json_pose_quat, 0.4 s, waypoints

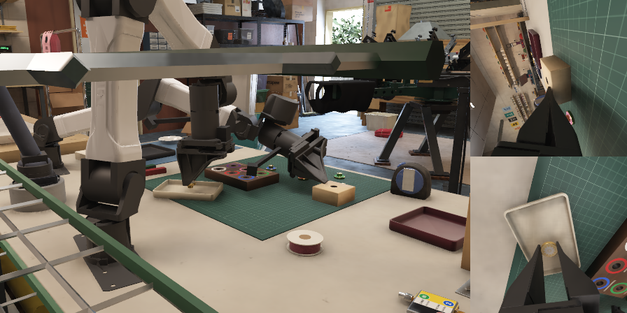R 276 -107 884, 2 -1 -100, 75 66 1, 24. L 498 -269 887, 25 -93 -28, 28 35 -90, 0. Camera -73 -883 1131, 50 84 -23, 86 -51 -1
{"right": {"position": [0.276, -0.107, 0.884], "rotation": [0.009, 0.411, 0.911, 0.001], "gripper": 0.024}, "left": {"position": [0.498, -0.269, 0.887], "rotation": [0.187, 0.040, 0.800, -0.569], "gripper": 0.000}}

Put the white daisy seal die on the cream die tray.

{"right": {"position": [0.275, -0.107, 0.875], "rotation": [0.008, 0.411, 0.911, 0.001], "gripper": 0.014}, "left": {"rotation": [0.186, 0.040, 0.801, -0.568]}}
